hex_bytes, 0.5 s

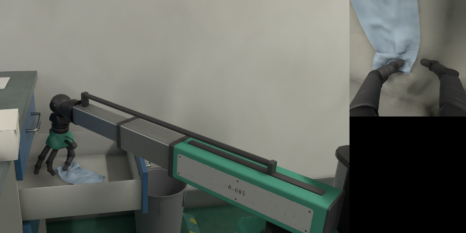R -395 738 1292, -11 99 3, -64 -5 -77, 34, tips 18 -15 147, 18 35 147, -18 79 144, -18 -55 147. Camera 1180, 1 38 93, 100 -4 0

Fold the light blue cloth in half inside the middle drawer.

7E180F6DE800800800B5B800800800800800800800800800800800800
